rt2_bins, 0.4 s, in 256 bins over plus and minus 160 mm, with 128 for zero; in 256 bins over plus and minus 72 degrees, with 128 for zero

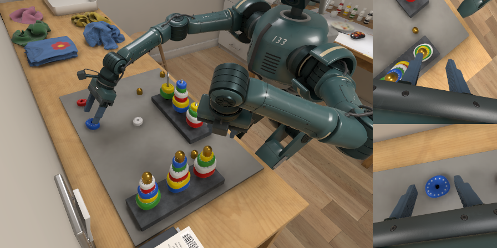R 738 -87 64, 53 15 -83, 26 -97 -1, 67. L 441 298 256, -26 -31 -91, -77 64 0, 43. Base. Camera 716 672 700, -31 -65 -69, -93 37 6

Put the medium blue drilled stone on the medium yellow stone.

0 128 128 106 128 128 128 100 128 128 128 128 128 128 156 128 128 128
